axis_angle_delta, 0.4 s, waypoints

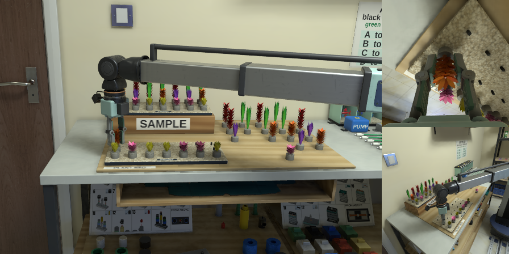R 939 -438 61, 0 0 -100, -70 -71 0, 26. Base. Camera 836 690 445, -11 -95 -29, -99 11 3

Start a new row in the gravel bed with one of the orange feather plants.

position: 0.0 0.0 -0.4; gripper: 4.4
base: 0.0 0.0 0.0
